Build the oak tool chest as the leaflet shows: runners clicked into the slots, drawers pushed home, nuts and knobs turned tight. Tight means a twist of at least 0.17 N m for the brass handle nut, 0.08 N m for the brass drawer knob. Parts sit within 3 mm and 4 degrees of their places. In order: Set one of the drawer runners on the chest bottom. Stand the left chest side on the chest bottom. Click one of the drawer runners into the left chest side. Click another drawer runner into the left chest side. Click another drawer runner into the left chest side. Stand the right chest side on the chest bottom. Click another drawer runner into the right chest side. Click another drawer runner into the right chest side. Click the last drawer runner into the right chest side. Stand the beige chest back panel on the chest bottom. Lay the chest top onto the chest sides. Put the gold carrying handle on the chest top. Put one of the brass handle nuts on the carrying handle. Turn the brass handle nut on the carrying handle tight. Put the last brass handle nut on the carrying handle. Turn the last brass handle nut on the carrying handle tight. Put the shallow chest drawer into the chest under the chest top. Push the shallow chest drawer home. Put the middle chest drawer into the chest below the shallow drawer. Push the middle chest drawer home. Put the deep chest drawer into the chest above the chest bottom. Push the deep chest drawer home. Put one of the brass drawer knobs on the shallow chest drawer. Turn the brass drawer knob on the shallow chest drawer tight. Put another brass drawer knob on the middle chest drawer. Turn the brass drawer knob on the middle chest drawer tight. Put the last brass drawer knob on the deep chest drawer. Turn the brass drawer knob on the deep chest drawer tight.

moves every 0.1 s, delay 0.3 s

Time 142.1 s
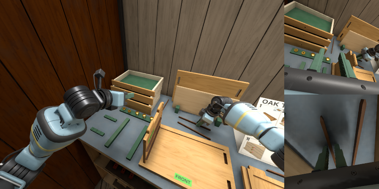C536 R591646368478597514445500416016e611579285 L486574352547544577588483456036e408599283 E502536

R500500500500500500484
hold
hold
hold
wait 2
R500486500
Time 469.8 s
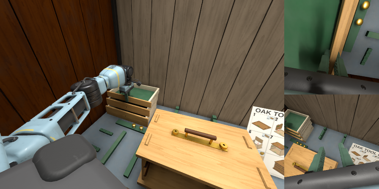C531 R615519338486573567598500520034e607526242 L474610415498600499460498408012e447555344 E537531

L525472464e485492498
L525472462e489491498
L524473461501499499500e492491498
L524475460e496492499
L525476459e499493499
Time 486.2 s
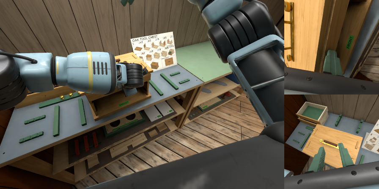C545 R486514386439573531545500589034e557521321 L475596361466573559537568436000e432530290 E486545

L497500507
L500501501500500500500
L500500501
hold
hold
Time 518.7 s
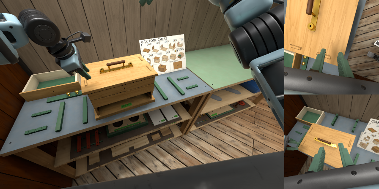C545 R504513387443573538555500584034e566522316 L441571353511592538540530413030e386519274 E492545

B560513499
B559513500
B556512500
B550511500
B541509500
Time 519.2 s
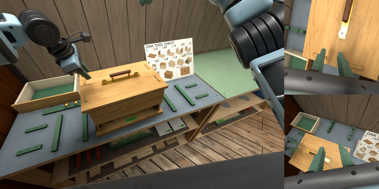C545 R504514387443573538555500583034e567522314 L441571353512592537540530413030e387519272 E492545

B530507500
B517504500
hold
hold
hold
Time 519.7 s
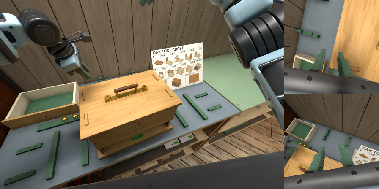C545 R504515387443573537555500583034e567521313 L441572352512592537540529413030e387519271 E492545

L500500500
hold
hold
hold
hold
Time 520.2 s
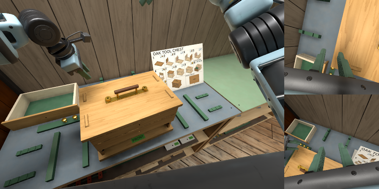C545 R504514387443573538555500584034e566522315 L441571353511592537540530413030e386519273 E492545

hold
hold
E505497
E526488
E558474
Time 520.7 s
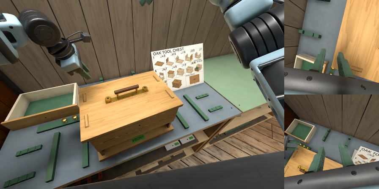C545 R504514387443573538555500583034e566522314 L441571353511592537540530413030e386519272 E492545

E592460
E613451
E618449
E603455
E571468
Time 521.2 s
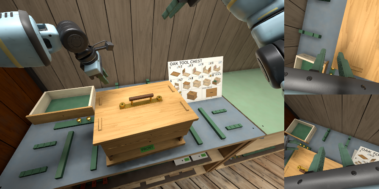C540 R535516383451573548570500571034e582523299 L466573361519592534522530407030e397521293 E503540

hold
hold
hold
hold
hold
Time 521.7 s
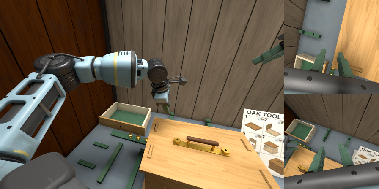C528 R604521348480573565596500529034e605528252 L533578361532592521475530408030e440525334 E532528

hold
L498501501
L490505506498501502500
L479511513496501504500
L468514521495501505500
L461516526494501505500e481510501
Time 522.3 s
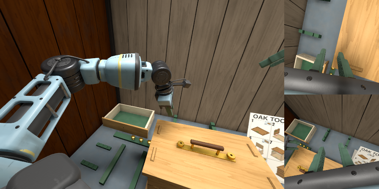C527 R606521346481573566596500527034e606528250 L535578361533592520473530408030e442526335 E533527

L458517528495501506500
L457518528496501506500
L458519527496501506500
L458520527497501505500
L459521526498500505500e487509499
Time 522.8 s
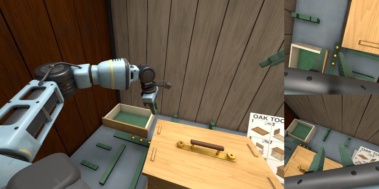C527 R606521346481573566596500527034e606528250 L515587373524597510469518407030e433531336 E533527

L458523525498500505500e489508499
L460523524498500505500e492510500
L460526524498500505500e493512500
L461527523498500505500e496512501
R500499500 L462529522498500506500e501513502
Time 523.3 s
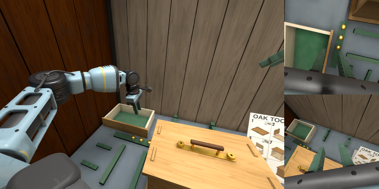C527 R606521346481573566596500527034e606528250 L492598387515599504467509406030e426538336 E533527

L465534519499500507500e505513503
L471537516499500508500e509516503
L484535509e510516504
L495529503500500502500
L500516500
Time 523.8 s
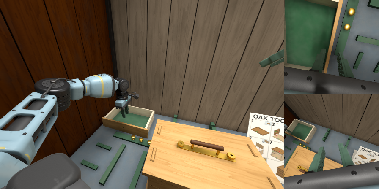C527 R606521346481573566596500527034e606528250 L471615398504600500466502406030e425545337 E533527

hold
hold
L500500500
L500502501
L498508501500499500500
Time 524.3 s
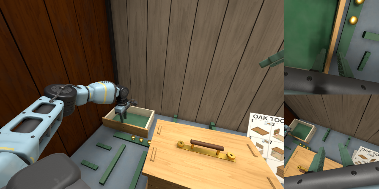C527 R606521346481573566596500527034e606528250 L469625400500600500466500406030e428550338 E533527

L496515501500498501500
L496523501
L498527501
L499530500
L500529500
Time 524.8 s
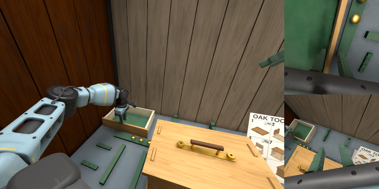C527 R606521346481573566596500527034e606528250 L467630400499600500467500405030e428552338 E533527

L500524500
L500517500
L501509500
L500503500
hold
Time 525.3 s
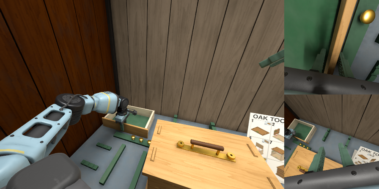C527 R606521346481573566596500527034e606528250 L467644400499600500467500405030e432560338 E533527

hold
L500500500500500500470
hold
hold
hold
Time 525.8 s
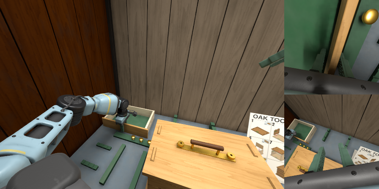C527 R606521346481573566596500527034e606528250 L467646400499600500467500405030e433562338 E533527

hold
hold
L501486500500499499500e496488501
L504471500501499499500
L514456502
L523446500504499498500
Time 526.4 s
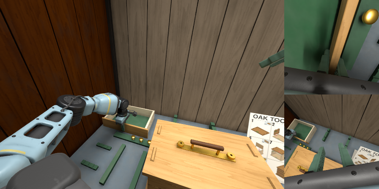C527 R606521346481573566596500527034e606528250 L467646400499600500467500405012e432562338 E533527

L527445498504499498500
L528449496e503475500
L529452493503500499500e506475499
L529452490503499499500e505476499
L528454486e504477498
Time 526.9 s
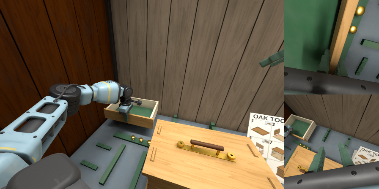C527 R606521346481573566596500527034e606528250 L476622399500600500470500405012e432550338 E533527

L528457482e504479497
L529455479e504477496
L529459475503500499500e504478496
L528462472e504480496
L527464469e504480495
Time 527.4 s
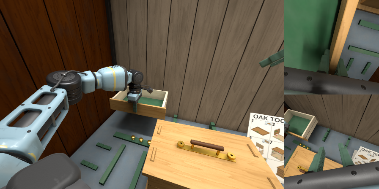C527 R606521346481573566596500527034e606528250 L492598391500600501471501404012e436538338 E533527

L526466465502500499500e504479494
L525469462e504481494
L524474458e503485495
L522476457e504483494
L520480454e504482493
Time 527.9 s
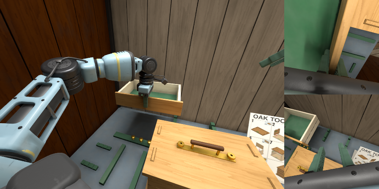C527 R606521346481573566596500527034e606528250 L507579374500600501473501404012e440527335 E533527

L519481452e505483493
L517486450e506486494
L516489450e506487494
L515492449501500499500e509486493
L514494448e510486493
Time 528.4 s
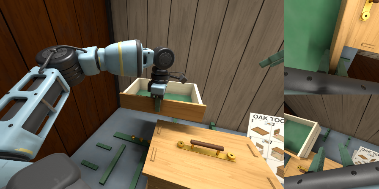C527 R606521346481573566596500527034e606528250 L519569349500600501473501404012e444519333 E533527

L512496448e514486492
L510499447501501500500e516487492
L511496447e517485490
L510499449501502499500e520487490
L509497458e519489490
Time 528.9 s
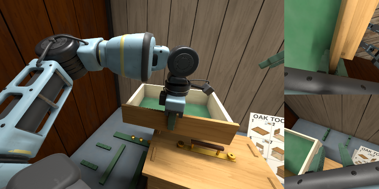C527 R606521346481573565596500527034e606529250 L527567321500600500473500404012e450512329 E533527

L508494470e515490490
L505495484502500500500e509492493
Le505496496
hold
hold
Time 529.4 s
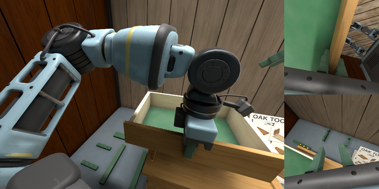C527 R606521346481573566596500527034e606528250 L532566298500600499472499404012e459506325 E533527

L500498501503500499500
L500498501504500498500
B497500500
B488500500
B475499500
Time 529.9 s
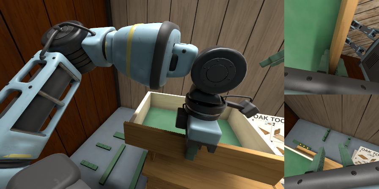C527 R606521346481573566596500527034e606528250 L532566298499600499472499404012e460506324 E533527

B462499500
B452498500
B444498500
L500497499 B439498500
B438498500
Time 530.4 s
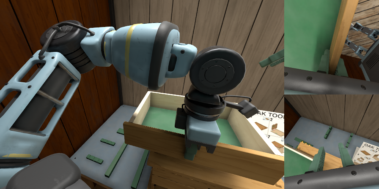C527 R606521346481573566596500528034e606528251 L532566298500600499472499404012e461506326 E533527

L500497500503500499500 B439498500
L500497500 B444498500
B451499500
B460499500
B472499500
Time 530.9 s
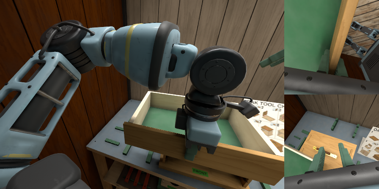C527 R606521346481573566596500527034e608528253 L532566298500600500472500404012e462506327 E533527

B485499500
hold
hold
hold
hold
